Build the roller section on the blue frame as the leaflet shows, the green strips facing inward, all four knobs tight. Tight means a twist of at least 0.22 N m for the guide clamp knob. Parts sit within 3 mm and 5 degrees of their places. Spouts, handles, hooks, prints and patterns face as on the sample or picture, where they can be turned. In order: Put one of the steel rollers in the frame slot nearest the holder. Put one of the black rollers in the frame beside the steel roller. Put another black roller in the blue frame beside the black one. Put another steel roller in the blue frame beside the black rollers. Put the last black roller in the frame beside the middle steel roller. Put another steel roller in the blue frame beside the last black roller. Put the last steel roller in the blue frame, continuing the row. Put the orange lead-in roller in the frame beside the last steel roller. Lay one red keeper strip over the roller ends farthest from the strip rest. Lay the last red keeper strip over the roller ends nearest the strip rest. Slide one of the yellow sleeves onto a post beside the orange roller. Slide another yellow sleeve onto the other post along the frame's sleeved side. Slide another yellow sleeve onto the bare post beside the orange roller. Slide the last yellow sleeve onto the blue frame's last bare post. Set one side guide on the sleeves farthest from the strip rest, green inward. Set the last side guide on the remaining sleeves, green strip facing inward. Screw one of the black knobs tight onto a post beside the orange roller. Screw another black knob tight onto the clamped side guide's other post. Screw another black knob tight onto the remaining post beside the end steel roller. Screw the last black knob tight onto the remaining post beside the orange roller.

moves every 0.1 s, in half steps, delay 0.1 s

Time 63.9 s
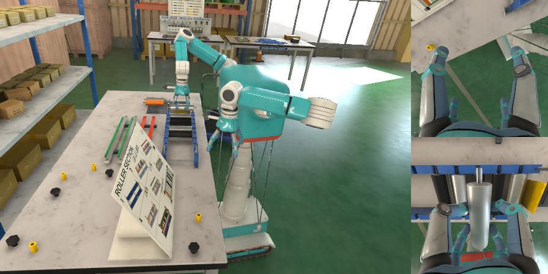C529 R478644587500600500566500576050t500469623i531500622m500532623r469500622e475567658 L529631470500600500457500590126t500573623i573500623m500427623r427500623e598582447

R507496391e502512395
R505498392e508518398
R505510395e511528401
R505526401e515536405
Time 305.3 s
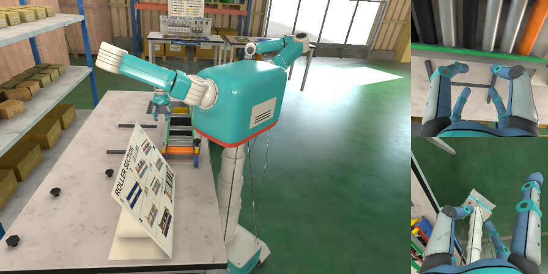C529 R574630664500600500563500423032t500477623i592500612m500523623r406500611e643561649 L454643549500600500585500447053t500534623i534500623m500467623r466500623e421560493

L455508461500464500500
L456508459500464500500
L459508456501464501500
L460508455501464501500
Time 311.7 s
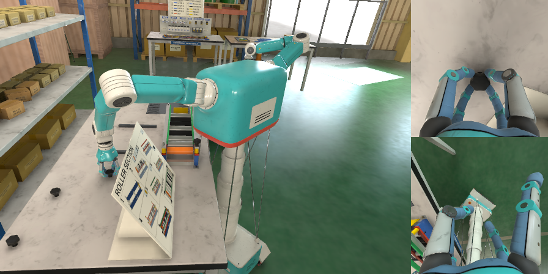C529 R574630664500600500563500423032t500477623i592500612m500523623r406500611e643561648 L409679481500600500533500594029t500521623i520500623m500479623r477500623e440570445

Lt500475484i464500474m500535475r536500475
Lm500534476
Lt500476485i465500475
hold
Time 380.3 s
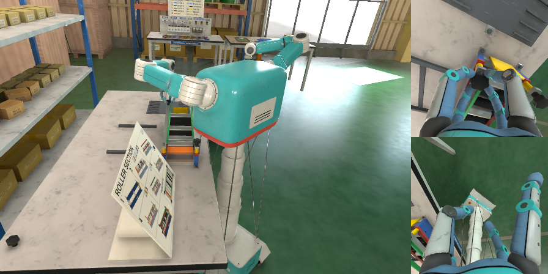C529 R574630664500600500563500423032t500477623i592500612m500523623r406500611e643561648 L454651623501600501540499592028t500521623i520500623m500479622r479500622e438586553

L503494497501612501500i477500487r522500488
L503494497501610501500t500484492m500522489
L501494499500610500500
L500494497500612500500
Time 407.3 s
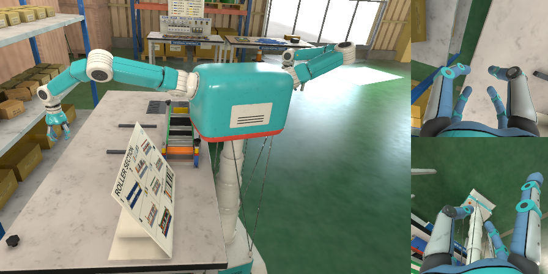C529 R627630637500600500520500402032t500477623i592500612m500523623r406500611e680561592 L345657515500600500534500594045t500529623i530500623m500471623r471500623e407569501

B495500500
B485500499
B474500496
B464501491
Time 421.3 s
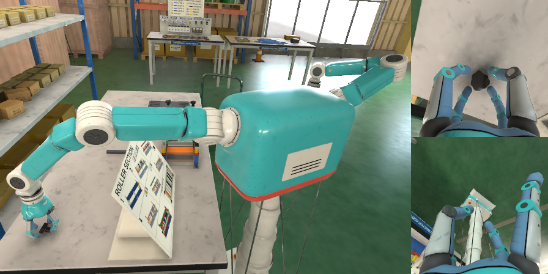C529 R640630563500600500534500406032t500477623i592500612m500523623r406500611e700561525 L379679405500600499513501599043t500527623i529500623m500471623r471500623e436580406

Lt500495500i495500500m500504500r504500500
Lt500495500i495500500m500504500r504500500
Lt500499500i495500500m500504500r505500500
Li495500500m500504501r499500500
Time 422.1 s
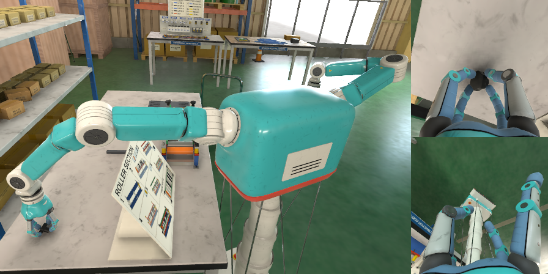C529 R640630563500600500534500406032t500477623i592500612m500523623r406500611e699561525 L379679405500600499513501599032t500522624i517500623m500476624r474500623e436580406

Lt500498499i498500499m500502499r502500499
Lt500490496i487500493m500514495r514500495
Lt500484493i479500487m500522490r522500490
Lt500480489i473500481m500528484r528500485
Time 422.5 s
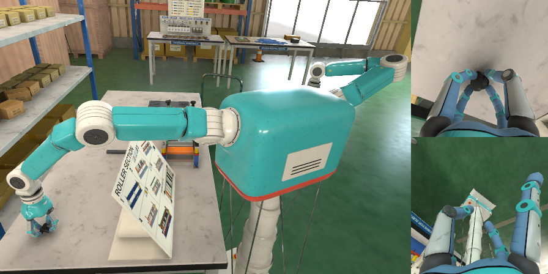C529 R640630563500600500534500406032t500477623i592500612m500523623r406500611e699561525 L379679405500600499513501599030t500520623i514500623m500477623r475500623e436580406

Lt500479487i470500477m500531481r528500484
Lt500481489i473500481m500527485r524500487
Lt500479488i471500479m500529482r528500485
Lt500482489i474500482m500526485r524500487
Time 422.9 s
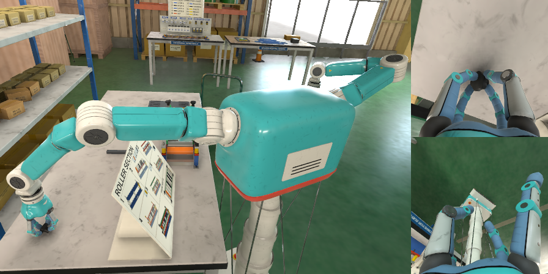C529 R640630563500600500534500406032t500477623i592500612m500523623r406500611e700561525 L379679405500600499513501599027t500519623i513500623m500478622r478500622e436580406

hold
L501494499t500482490m501526485
L501472499
L500442500
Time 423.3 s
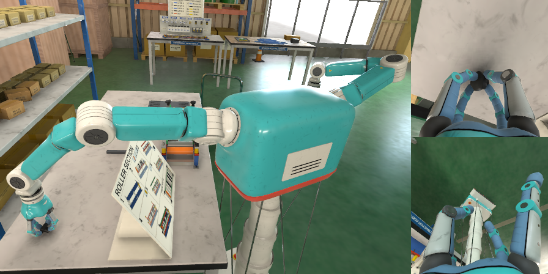C529 R640630563500600500534500406032t500477623i592500612m500523623r406500611e700561525 L379678405500600499513501599027t500519622i513500623m500478622r478500622e436580405

L503416508501496501500
L510406521500492500500
L523420548500482500500
L534444573500474500500i475500483m501527485r524500488
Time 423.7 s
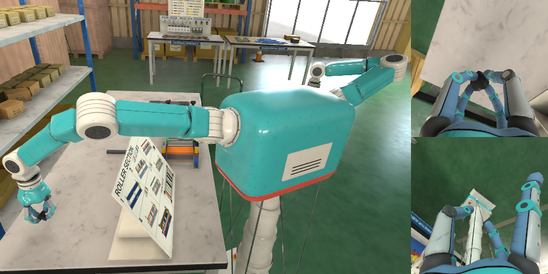C529 R640630563500600500534500406032t500477623i592500612m500523623r406500611e699561525 L380663407500600500510500599027t500519623i513500623m500478622r478500622e441571399

L541466589500468500500m501527485
L543478593501466499500m501527485
L544484595501464499500m502527485
L546484596500464500500m502527485
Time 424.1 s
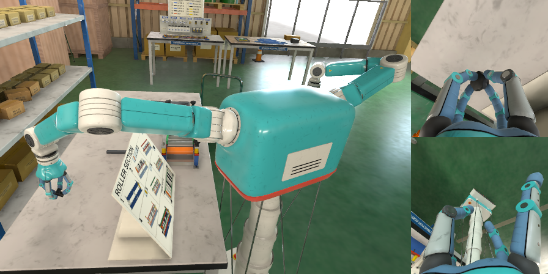C529 R640630563500600500534500406032t500477623i592500612m500523623r406500611e699561525 L388655424500600500489500599027t500519623i513500623m500478622r478500622e444567395

L546484596500464500500m502527485
L544484597501464499500m502527485
L546484596501464499500m502527485
L546484596500464500500m502527484
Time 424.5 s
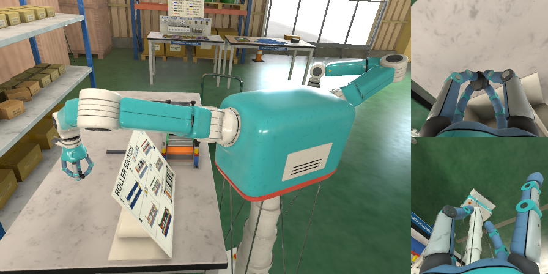C529 R640630563500600500534500406032t500477623i592500612m500523623r406500611e699561525 L397652443500600500467500594027t500519623i513500623m500478622r478500622e442567398

L546484596500464500500m502527484
L546484596501464499500m502527484
L544484595501464499500m502527484e479508552
L544484595500464500500m502527484e479506561
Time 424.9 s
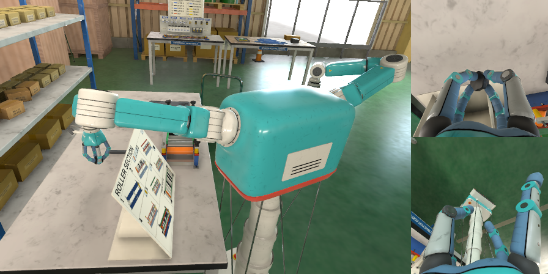C529 R640630563500600500534500406032t500477623i592500612m500523623r406500611e700561525 L407649466500600500441500581027t500519623i513500623m500478622r478500622e438570406

L546484596500464500500m503527484e481506568
L549484593500464500500m503527484
L550484589500464500500m503527484
L553484586500464500500m503527484
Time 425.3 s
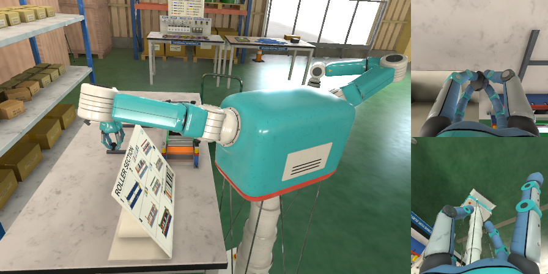C529 R640630563500600500534500406032t500477623i592500612m500523623r406500611e700561525 L416647484500600500424500565027t500519623i513500623m500478622r478500622e434571420

L557484579500464500500t501481489m503527484
L561484572500462500500m503527484
L568484562503462500500m503527484
L574486551501464499500m503527484
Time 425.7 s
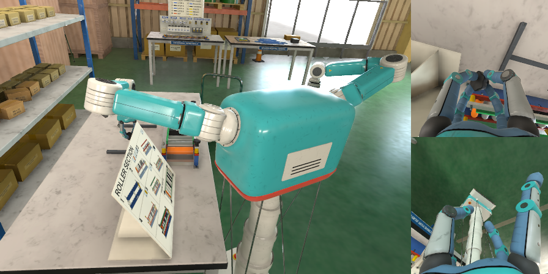C529 R640630563500600500534500406032t500477623i592500612m500523623r406500611e700561525 L429643504500600499408500539027t500519622i513500623m500478622r478500622e433572435

L582486534500464500500m503527484e507486544
L592488518500464500500m503527484
L598488504500464500500m504527484
L596490494500466500500m504527484
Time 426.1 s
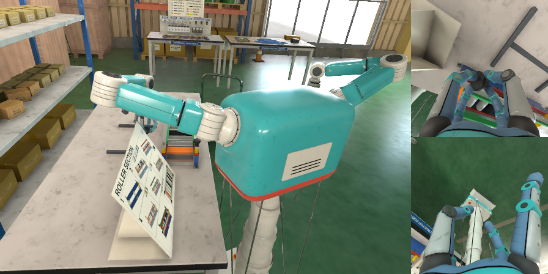C529 R640630563500600500534500406032t500477623i592500612m500523623r406500611e699561525 L446641512500600500401500514027t500519622i513500623m500478622r478500622e434570444

L582494491501472499500m504527484
L564500493501480499500t501481489m504527483
L537510497500488500500t501481489m504527483
L516518499t501481489m504527483
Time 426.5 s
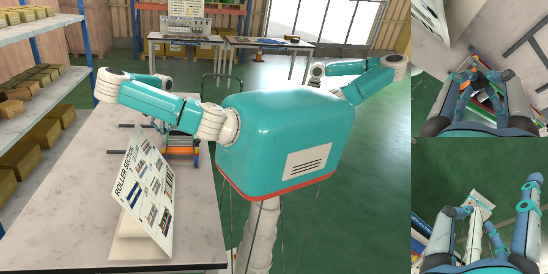C529 R640630563500600500534500406032t500477623i592500612m500523623r406500611e699561525 L464640511500600500400500494027t500519622i513500623m500478622r478500622e435569448

L504514499499498499500m504527484r523501489
Lm504527484
Lm504527484
Lt501481489m504527483
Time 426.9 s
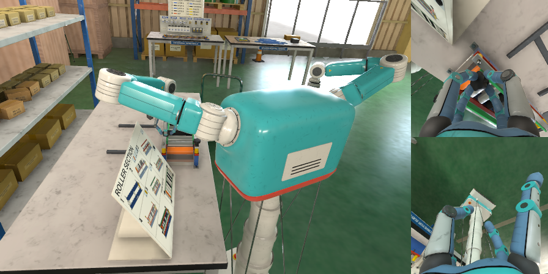C529 R640630563500600500534500406032t500477623i592500612m500523623r406500611e699561525 L466643511500600500400500491027t500519622i513500623m500478622r478500622e435570450

Lt501481489m504527483
Lt501481489m504527483
L499498499t501481489m504527483
Lt501481489m504527483
Lt501481489m504527483
Lt501481489m504527483
Lt501481489m504527483r522501489
Lt501481489m504527483r522501489
L496500490t501481489i475501483m504527483r522501489
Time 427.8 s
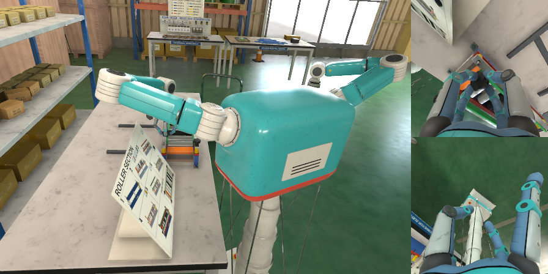C529 R640630563500600500534500406032t500477623i592500612m500523623r406500611e700561525 L465643511500600500400500491027t500519622i513500623m500478622r478500622e435570449

L484504476t501481489i475501483m504527483r522501489
L481510470501500499500t501481489i475501483m505527483
L489516477t501481489i475501483m505528483
L496516490t501481489i475501483m505528483r522501490
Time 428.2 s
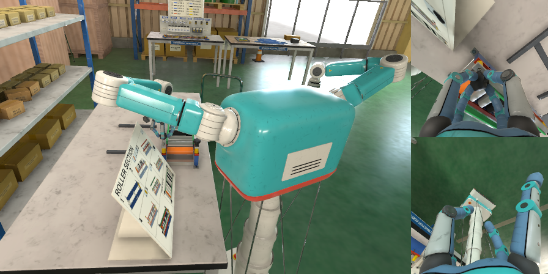C529 R640630563500600500534500406032t500477623i592500612m500523623r406500611e700561525 L463645507501600500400501491027t500519622i513500623m500478622r478500622e434571445

L500510500t501481489i475501483m505528483r522501490
L501504501t501481489i475501483m505528483r522501490
L501502501t501481489i475501483m505528483r522501490
L503502503t501481489i475501483m505528483r522501490
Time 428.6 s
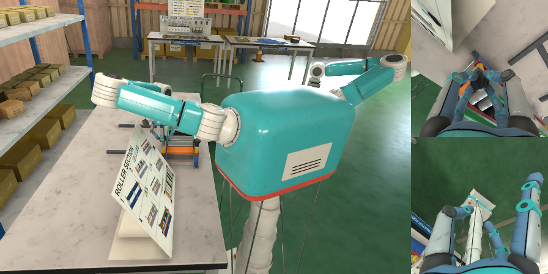C529 R640630563500600500534500406032t500477623i592500612m500523623r406500611e699561525 L463648507501600500400501491027t500519622i513500623m500478622r478500622e433572444

L503502503t501481489i475501483m505528483r522501490
L501504501t501481489i475501483m505528483r522501490
L501504499t501481489i475501483m505528483r521501490
L501502499t501481489i474501483m505528483r521501490
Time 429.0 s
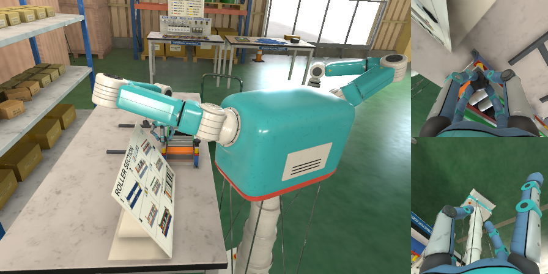C529 R640630563500600500534500406032t500477623i592500612m500523623r406500611e699561525 L463649507501600500400501491027t500519622i513500623m500478622r478500622e433572445

L500502497t501481489i474501483m505528483r521501490
Lt501481489i474501483m505528483r521501490
Lt501481489i474501483m505528483r521501490
Lt501481489i474501483m505528483r521501490
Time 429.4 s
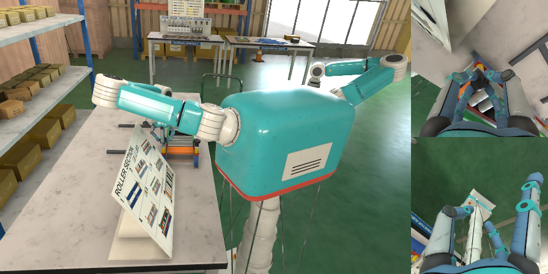C529 R640630563500600500534500406032t500477623i592500612m500523623r406500611e699561525 L463650507501600500400501491027t500519622i513500623m500478622r478500622e433573445

Lt501481489i474501483m505528483r521501490
Lt501480489i474501483m505528483r521501490
L501500501500508500500t501482490i480501488m506525485r518501492
L503502503500524500500t501484492i482501490m506523487r516501494
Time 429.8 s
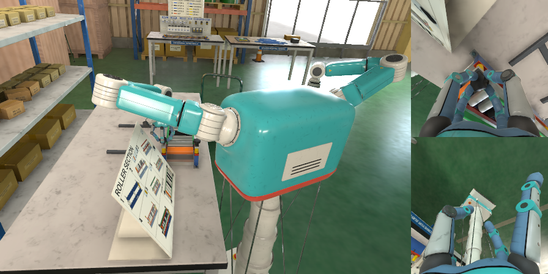C529 R640630563500600500534500406032t500477623i592500612m500523623r406500611e699561525 L463650507501600500400501492027t500519623i513500623m500478622r478500622e433573445

L504502501500550500500t501485492i482501490m506522488r514501495
L503502500500580500500t501485492i481501489m506522488r514501495e501498504
L503502500500600500500t501483491i478501487m506524486r516501493
L503502497501608501500t501482490i478501486m506525485r518501492
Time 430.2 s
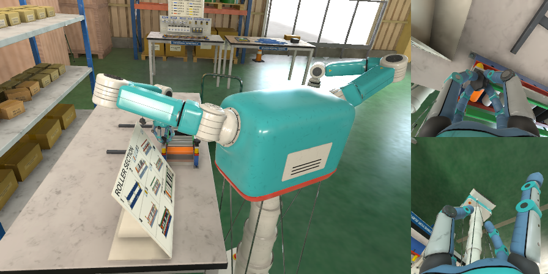C529 R640630563500600500534500406032t500477623i592500612m500523623r406500611e700561525 L463650508501600500406501535027t500519623i513500623m500478622r478500622e433573446

L501502499501610501500t501482490i478501487m506526485r518501492
L500502497500610500500t501482490i479501487m506525485r518501492
L500502497500608500500t501482490i480501488m506525485r517501492e501502504
L500502497500608500500t501482490i480501488m506525485r517501493
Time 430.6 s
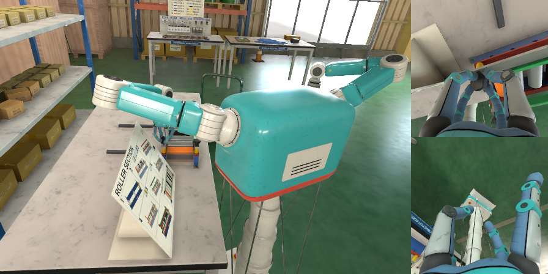C529 R640630563500600500534500406032t500477623i592500612m500523623r406500611e700561525 L463650508501600501460500592027t500519623i513500623m500478622r478500622e433574446

L500502497500610500500t501482490i479501487m506525485r517501493
L500502497500610500500t501482490i481501489m506525485r517501493
L501502499500608500500t501482490i481501489m506525485r516501493e501498504
L501502499500608500500t501482490i481501489m506525485r516501493
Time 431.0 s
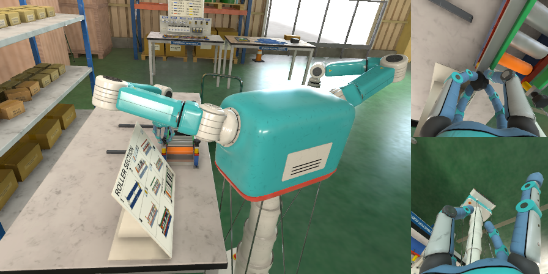C529 R640630563500600500534500406032t500477623i592500612m500523623r406500611e700561525 L463650508501600501537499593027t500519623i513500623m500478622r478500622e433574446

L504502499500610500500t501482490i481501489m506525485r516501493
L504502499500610500500t501482490i481501489m506525485r516501493
L506502497500610500500t501482490i481501489m506525485r516501493
L506502494500610500500t501482490i481501489m507524485r516501493
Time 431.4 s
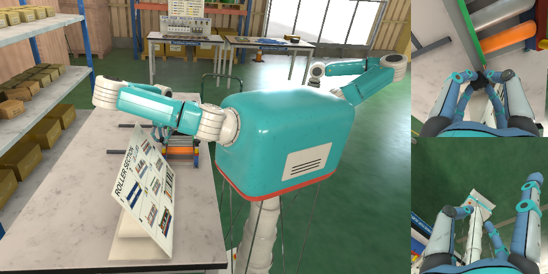C529 R640630563500600500534500406032t500477623i592500612m500523623r406500611e699561525 L463650508500600501592500539027t500519623i513500623m500478622r478500622e433574446

L506502494500610500500t501482490i481501489m507524485r515501493e500500500
L504502493497608500500t501482490i481501489m507524486r515501494
L504502493497610500500t501482490i481501489m507524486r515501494
L503502492497610500500t501482490i481501489m507524486r515501494
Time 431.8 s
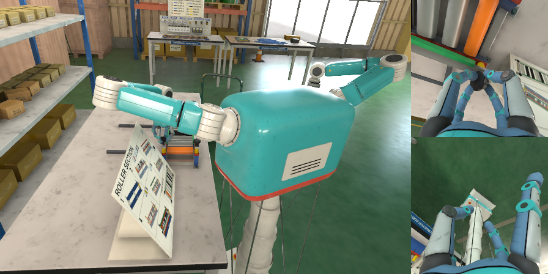C529 R640630563500600500534500406032t500477623i592500612m500523623r406500611e699561525 L463650509500600501595500470027t500519623i513500623m500479622r478500622e433574446

L501502490499608501500t501482490i481501489m507524486r515501494
L499502490499608501500t501482490i481501489m507524486r515501494e499502496
L499502490499586501500t501482490i481501489m507524486r515501494e500496497
L497502492497542500500t501482490i481501489m507524486r515501494
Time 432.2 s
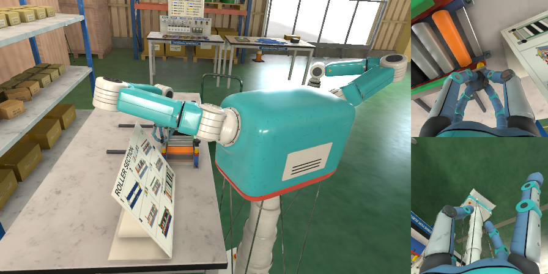C529 R640631563500600500534500406032t500477623i592500612m500523623r406500611e699561525 L464650509501600501538501407027t500519623i513500623m500479622r478500622e433575446

L496502493497512500500t501482490i481501489m507524486r515501494
Lt501482490i481501489m507524486r515501494
Lt501482489i481501489m507524486r515501494
L496502493499498501500t501490495i490501495m503513494r508501497
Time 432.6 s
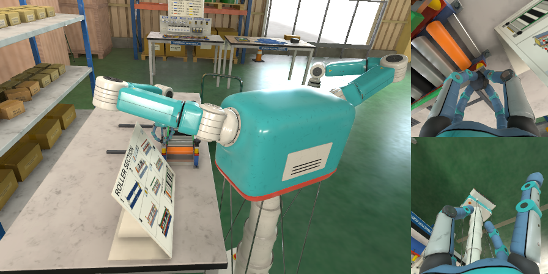C529 R640630563500600500534500406032t500477623i592500612m500523623r406500611e699561525 L464650508501600501527501404027t500519623i513500623m500479622r478500622e433575446

L494502494499496501500t500500501i499500500m500501500r501500500
L494504494499494501500t500502500i502500500m500499500r498500500
L497504494499494501500t500503500i503500500m500498500r497500500
L497504494499470501500t500503499i504500500m500497500r495500500
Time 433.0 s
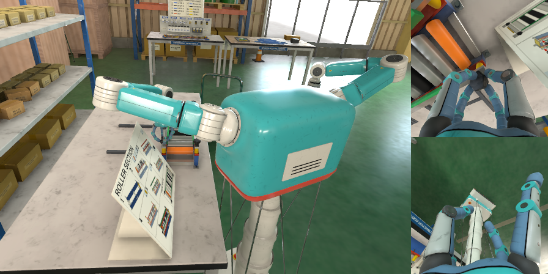C529 R640630563500600500534500406032t500477623i592500612m500523623r406500611e700561525 L464650508501600501529501404031t500521623i515500623m500477622r478500622e433575446

L497502497499430499500t500504500i509500500m500495500r494500501
L499500499499400499500t500504500i512500500m500495500r494500501
L499498499500390500500i511500500m500497501r498500501
L500498497500390500500i506500500m500501500r501500500e501496501
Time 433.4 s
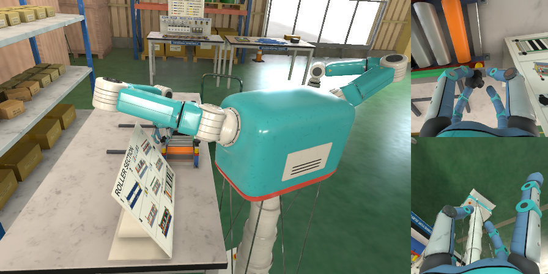C529 R640630563500600500534500406032t500477623i592500612m500523623r406500611e700561525 L463651508501600500574500433040t500526623i525500623m500472622r472500623e433575446

L500498497500388500500i501500500r502500500
L500498500500388500500i498500500m500502500
L500498500499390499500
L501498499499390499500e501494501
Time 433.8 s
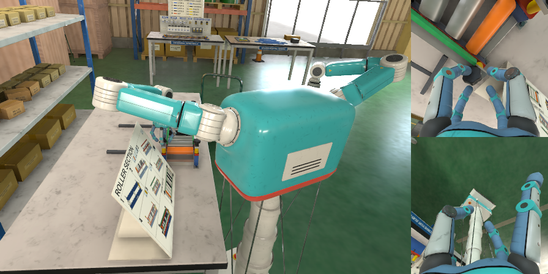C529 R640630563500600500534500406032t500477623i592500612m500523623r406500611e699561525 L463651508500600500600500508040t500526623i528500623m500473623r473500623e433575446

L501498499500388500500
L501496499500390500500
L501496499500390500500
L500498500500388500500e500494500
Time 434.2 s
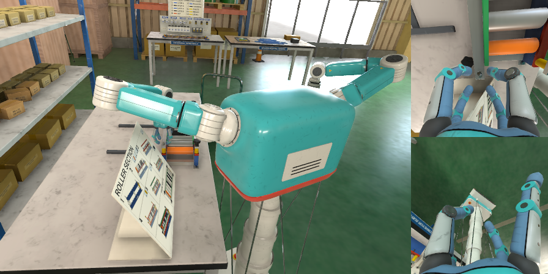C529 R640630563500600500534500406032t500477623i592500612m500523623r406500611e700561525 L463651508501600500563499578039t500526623i527500623m500473623r473500623e433575446

L500498500500388500500
L500496500500388500500
L501498499499390499500
L501498499499390499500
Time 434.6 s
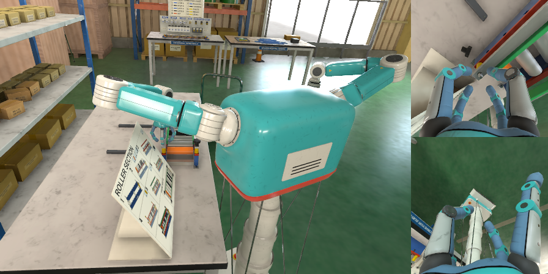C529 R640630563500600500534500406032t500477623i592500612m500523623r406500611e700561525 L463651508500600500496500600039t500526623i527500623m500473623r473500623e433574446

L501498499500390500500e501494501
L501498499500390500500
L500496500500388500500
L499498499500388500500t500495500i496500500m500504500r504500500
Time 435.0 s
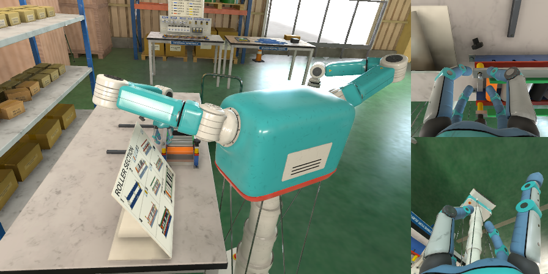C529 R640630563500600500534500406032t500477623i592500612m500523623r406500611e700561525 L463651508501600500418500558039t500526623i527500623m500473623r473500623e433573446

L499498499500390500500e501496501
L501498499500416500500t500495500i496500500m500504500r504500500
Lt500496500i496500500m500505500r504500500
L501498499500518500500t500497500i496500500r504500500
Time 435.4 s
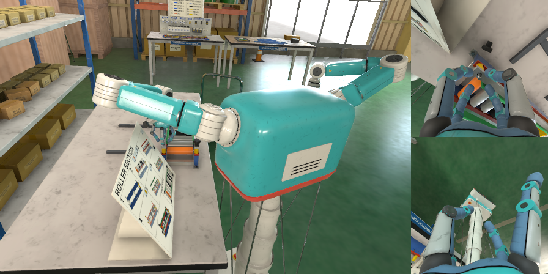C529 R640630563500600500534500406032t500477623i592500612m500523623r406500611e700561525 L463651508500600500400500494031t500521623i523500623m500477623r477500623e434573446

L499498499500570500500t500498499i497500499m500503499r503500499
L499498499500600500500t500492497i489500496m500510496r511500496
L501498499500610500500t500498499i497500499m500503499r503500499e500498500
L501496499500610500500t500493497i490500496m500510496r510500496
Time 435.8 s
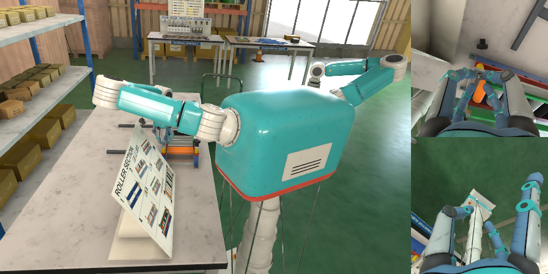C529 R640630563500600500534500406032t500477623i592500612m500523623r406500611e700561525 L463651508501600500411500545018t500516621i516500621m500484621r484500621e433574446

L501496499501612501500t500504502i504500502m500496502r496500502
L501498499501612501500
L500498500500610500500m500494503
L500498500500610500500e499500499
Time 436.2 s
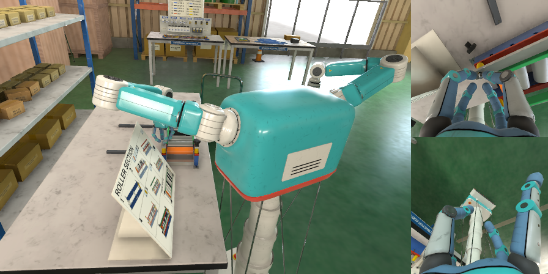C529 R640630563500600500534500406032t500477623i592500612m500523623r406500611e700561525 L463651508500600500472500596021t500518623i517500622m500483622r483500622e433574446

L501498499500612500500i501500501r499500501
L501498499501612501500
L501498499501610501500e500500500
L499496499500610500500
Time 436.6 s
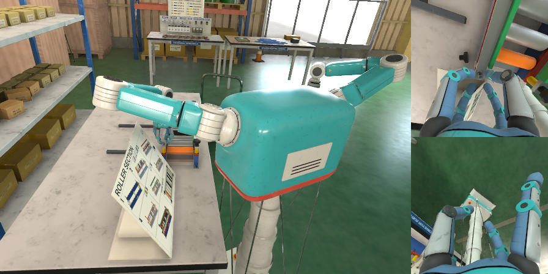C529 R640630563500600500534500406032t500477623i592500612m500523623r406500611e699561525 L463651508500600500551500586024t500519623i519500623m500481623r481500623e433575446

L499496499500610500500
L500498500500612500500
L501498499501612501500e501496501
L501498499501610501500
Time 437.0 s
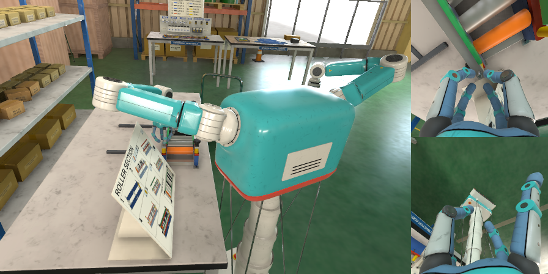C529 R640630563500600500534500406032t500477623i592500612m500523623r406500611e699561525 L463651508501600500598500522024t500519623i519500623m500481623r481500623e433575446

L501498499500610500500
L499498499500612500500
L499498499500610500500
L500496500500610500500
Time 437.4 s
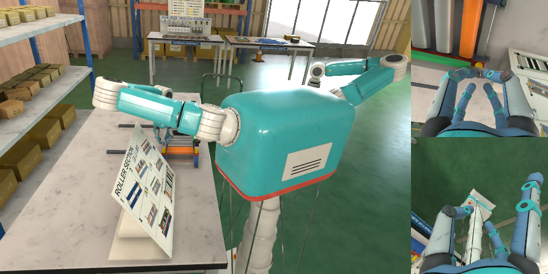C529 R640630563500600500534500406032t500477623i592500612m500523623r406500611e699561525 L463651508500600500583500444024t500519623i519500623m500481623r481500623e433575446

L501498499500612500500e500498500
L501498499500588500500
L501498499500544500500
hold
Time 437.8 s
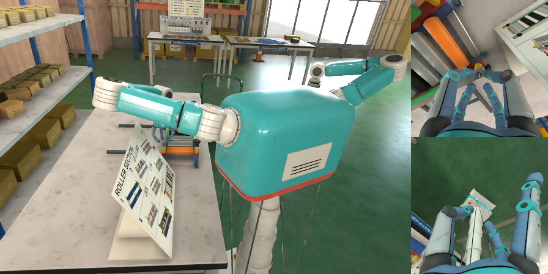C529 R640630563500600500534500406032t500477623i592500612m500523623r406500611e700561525 L463651508501600500529500404024t500519623i519500623m500481623r481500623e433575446

hold
hold
L500498500501498501500t500508500i508500500m500492500r492500500
L500498500501496501500
L501498499500494500500
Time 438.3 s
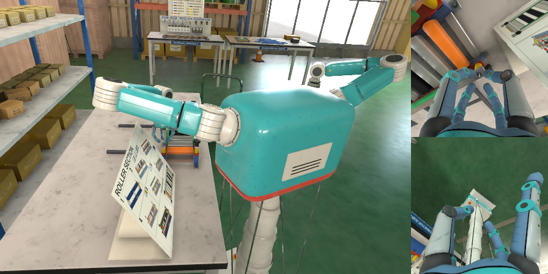C529 R640630563500600500534500406032t500477623i592500612m500523623r406500611e700561525 L463651508500600500528500404026t500520623i520500623m500480623r480500623e433575446

L500498497500488500500
L499498499500452500500
L500498500500412500500
L500498500499394499500
